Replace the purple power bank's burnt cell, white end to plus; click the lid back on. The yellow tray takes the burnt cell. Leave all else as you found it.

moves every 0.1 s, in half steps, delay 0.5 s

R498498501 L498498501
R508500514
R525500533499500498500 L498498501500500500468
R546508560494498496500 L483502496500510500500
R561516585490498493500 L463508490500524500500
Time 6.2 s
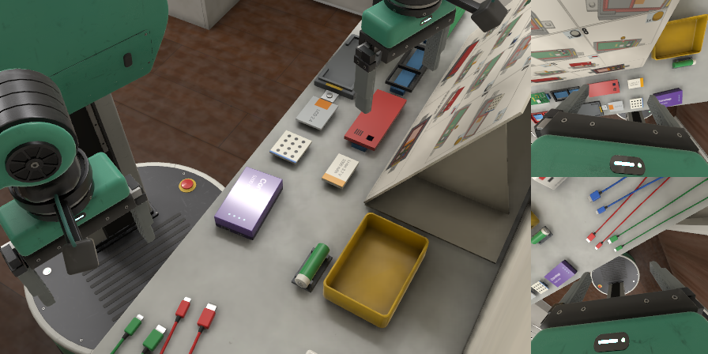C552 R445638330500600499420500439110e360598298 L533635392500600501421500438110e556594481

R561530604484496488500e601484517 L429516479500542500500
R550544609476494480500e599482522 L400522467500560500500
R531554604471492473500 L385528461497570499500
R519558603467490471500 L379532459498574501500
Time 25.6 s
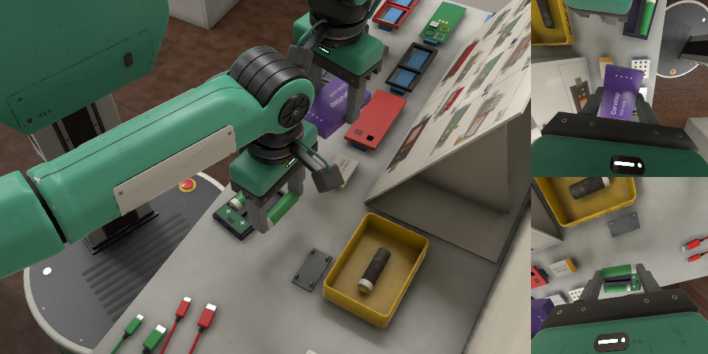C552 R490662368501600500433500426064e416604313 L514650398500600500428500570059e558603480

hold
R497516499
R496532500500502500500e502512499
R496534500
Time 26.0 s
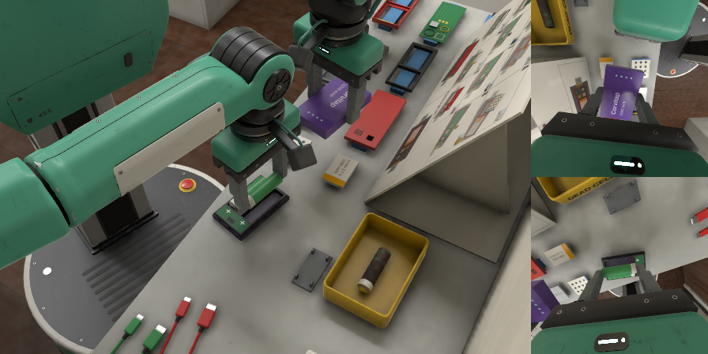C552 R487662373499600500430500429064e416604314 L514650398500600500428500570059e558603480

R496524502
R496522502
R498518501
R498510501
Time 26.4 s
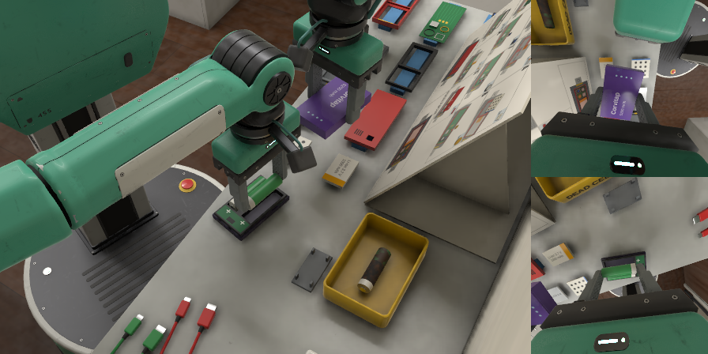C552 R487666373499600500429499429064e417605314 L514650399500600500428500570059e558603480

hold
hold
R497498499500500500511
hold
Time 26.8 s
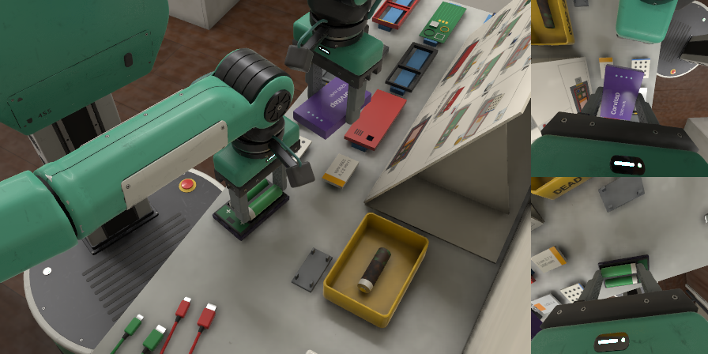C552 R487671373499600500429500429064e417608314 L514650399500600500428500570059e558603480

hold
hold
R496494502
R496472502499500498500
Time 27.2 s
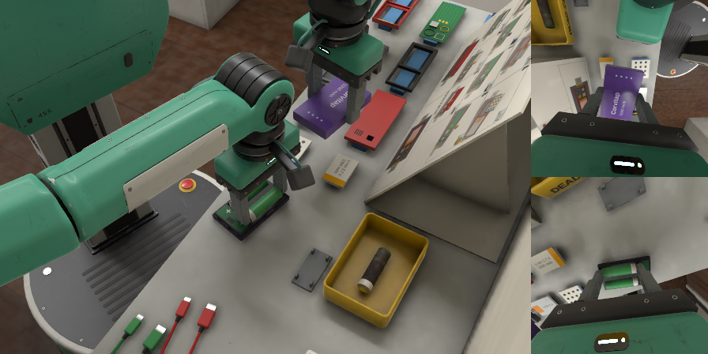C552 R487672373499600500429500429067e417608314 L514650399500600500428500570059e558603480

R489450505497500497500 L495500498
R461446521491500489500 L480504485
R429458538483500481500 L464510468
R408472549477500477500 L446514447500502500500
R401484554476500476500 L433520433
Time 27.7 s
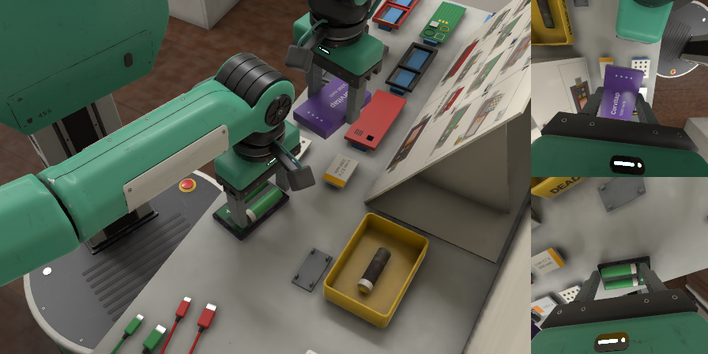C552 R487671373499600500429499429075e417607314 L514650398500600500428500570059e558603480

R403492553476500476500 L428524427500502500500e489492385
R410492548477500477500 L428526427e483494387
R431492537482500484500 L432524429e477498394
R454494525489500490500 L437526436e475504404
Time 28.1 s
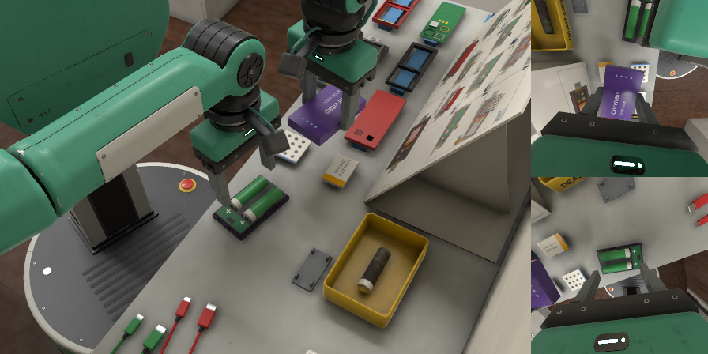C552 R478661378509599491429500429075e413597313 L509652394500600500428500570059e558602470

R477498512495500493500 L451520449
L468514466
L483506486
hold
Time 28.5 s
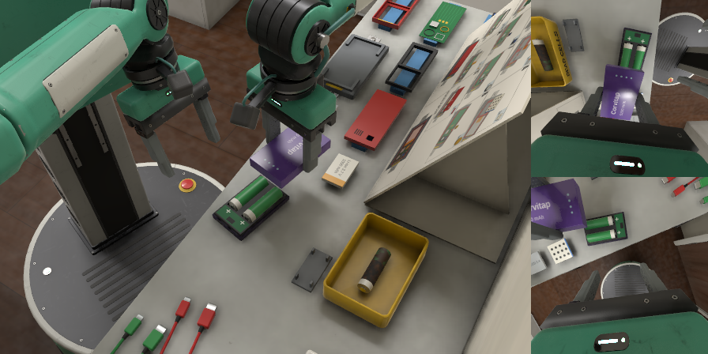C552 R459659389526593474429500429075e416587319 L495657379500600500429500571059e555601447

L496498502
L498498501
L498500501
L495510509505500502500
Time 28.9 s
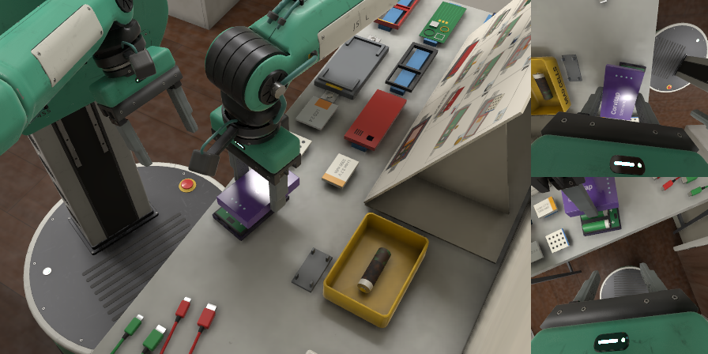C552 R455659391530591471429501429075e418586320 L486661369500600500429500571059e551601435

L490524517510500502500
L487532521512500503500
L487536519512498501500
L490530513507498501500
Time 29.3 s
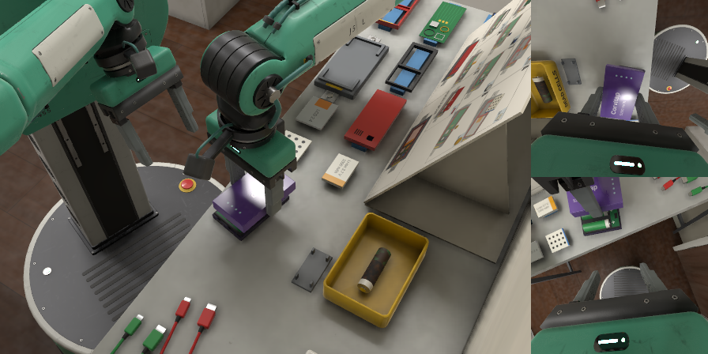C552 R455659391529591471429500429075e418586320 L486662369500600500429500571059e551601435

R496498502 L494522507
L497510503
L497502503
L497498508
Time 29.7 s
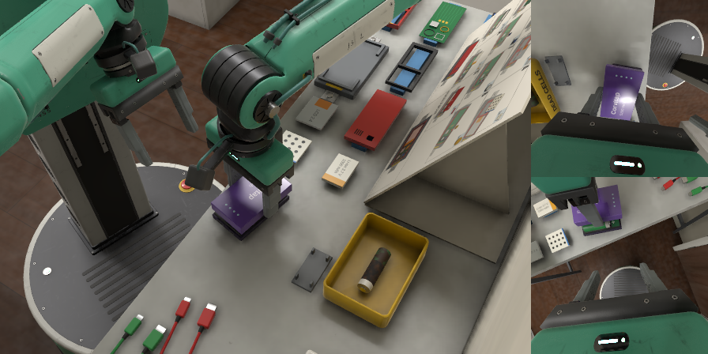C552 R455659391529591471429500429075e418586320 L484668373498600507429493570059e551605434

L498498510
L497500508497500499500
L498504505492500497500
L497506503488500497500
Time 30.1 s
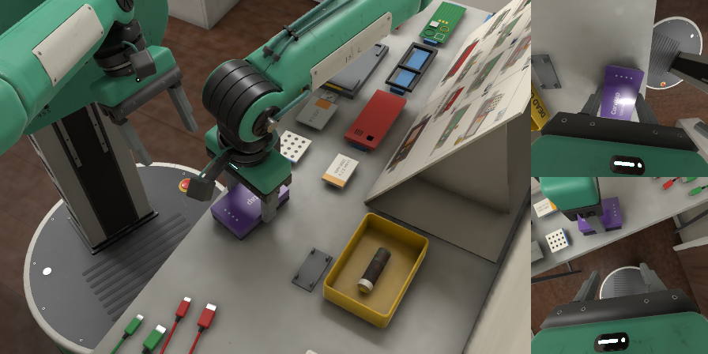C552 R455659391529591471429500429075e418586320 L484671374498600509429492570059e551607433

L497508503488502497500e506498513
L498512501
L498516501497500499500
L498518501
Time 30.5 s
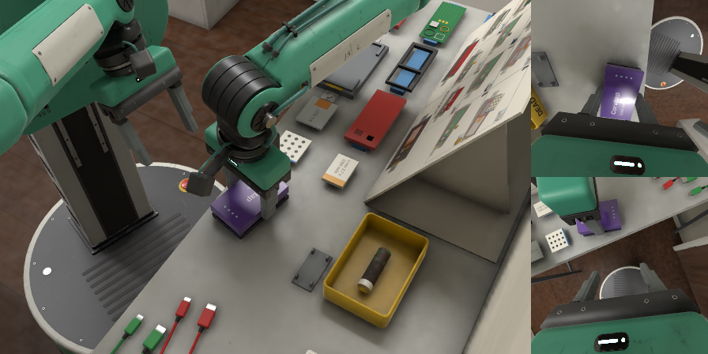C552 R455659391529591471429500429075e418586320 L484672375499600506429495570059e552607435

L498518501
hold
L498516501
L498508501
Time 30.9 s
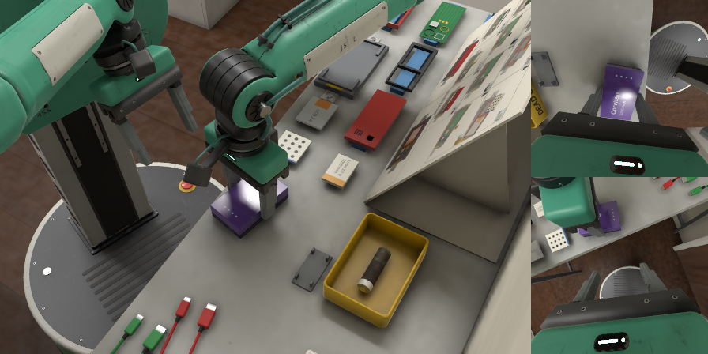C552 R455659391529591471429500429075e418586320 L484673375500600500429500570059e553607437

L498498501
L498490501
L498484501
L496484502
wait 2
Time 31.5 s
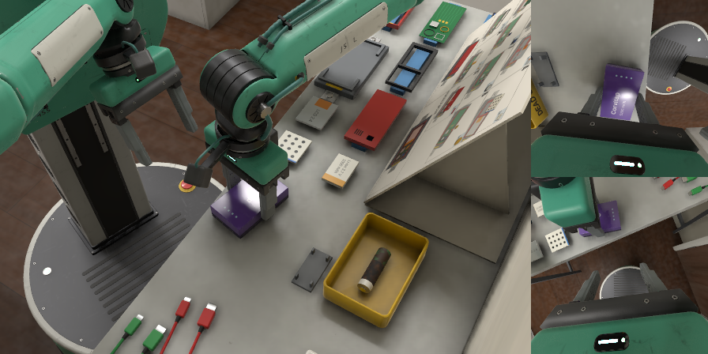C552 R455659391529591471429500429075e418586320 L484673375500600500429500570059e553607437

hold
L498506501
L498512501
hold
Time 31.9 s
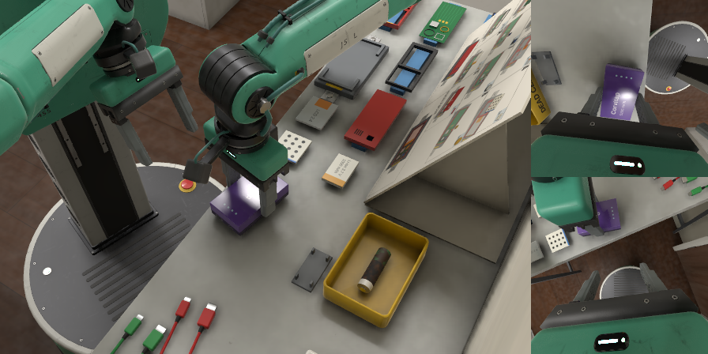C552 R455659391529591471429500429075e418586320 L484671375500600500429500570059e553606437

L498502501500500500521
hold
hold
hold
L498494501
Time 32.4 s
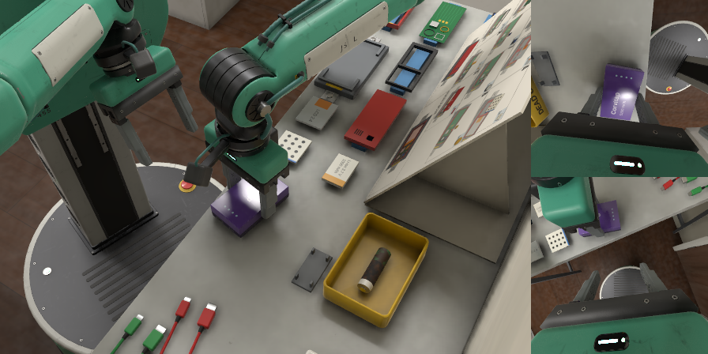C552 R455659391529591471429500429075e418586320 L484673375500600500429500570059e553607437

L498474501
L500452504
L513430514
L525418528e509458551
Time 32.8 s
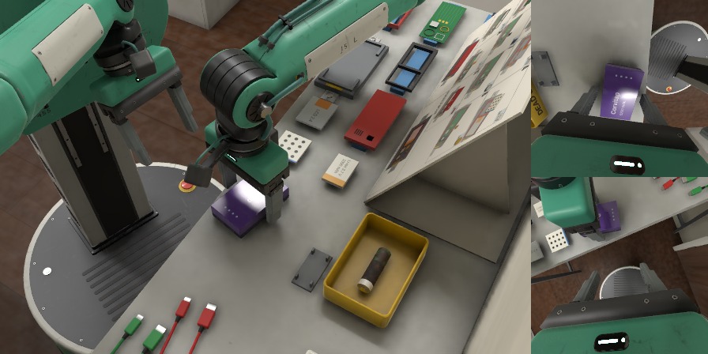C552 R455659391529591471429500429075e418586320 L484673375500600500429500570080e553607437

L537418540
L539430544
L534448537
L524466524
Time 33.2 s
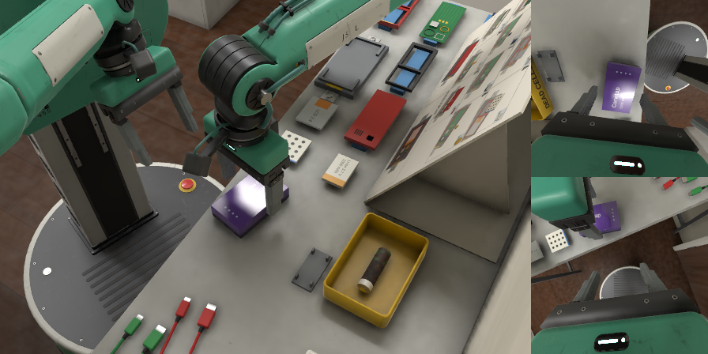C552 R455659391529591471429501429075e418586320 L485664377500600500429500570080e553603439

L509484511
hold
hold
L498498501
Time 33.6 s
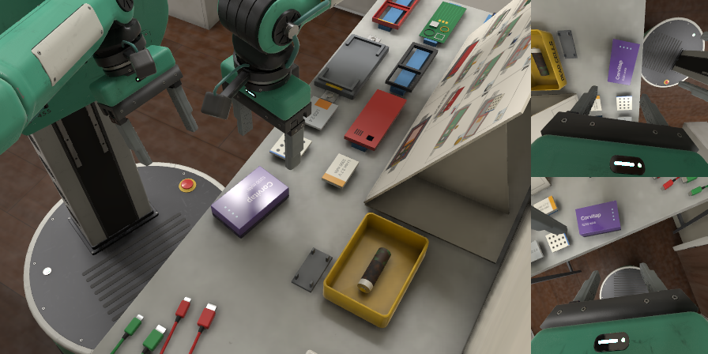C552 R455659391529591471429500429075e418586320 L493650385500600500429500570080e556597453

hold
hold
hold
hold
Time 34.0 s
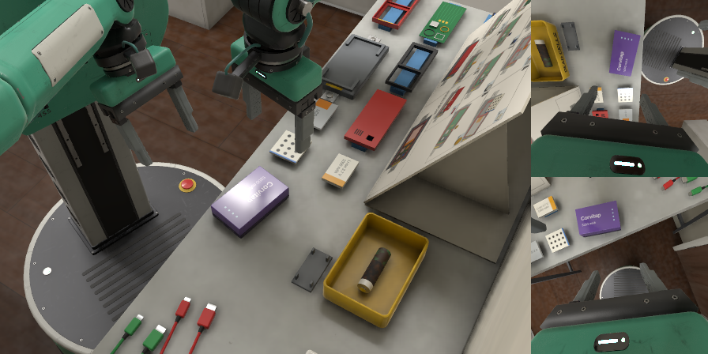C552 R455659391529591471429500429075e418586320 L494648386500600500429500570080e556597455

hold
hold
hold
hold
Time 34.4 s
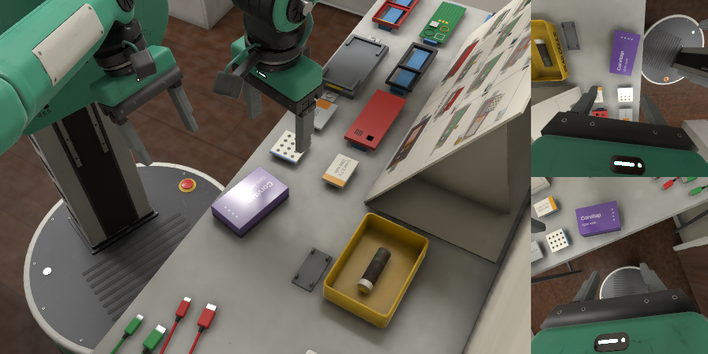C552 R455659391529591471429500429075e418586320 L494648386500600500429500570080e556597456

hold
hold
hold
hold
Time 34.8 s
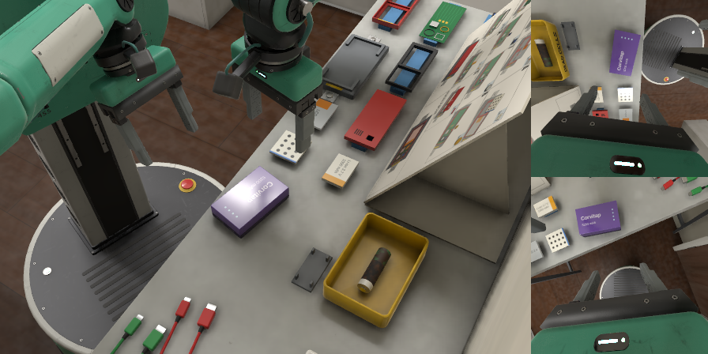C552 R455659391529591471429500429075e418586320 L494648386500600500429500570080e556597456

hold
hold
hold
hold
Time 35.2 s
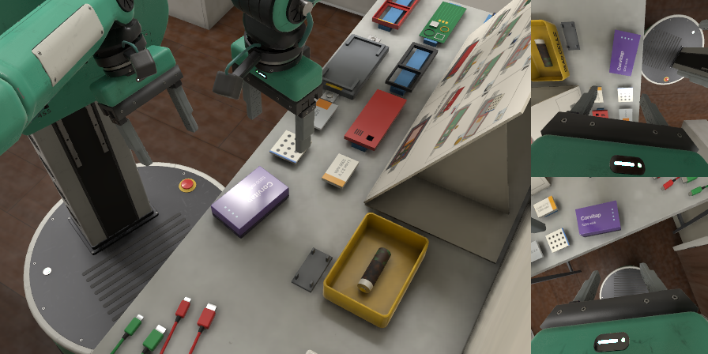C552 R455659391529591471429500429075e418586320 L494648386500600500429500570080e556597456

done
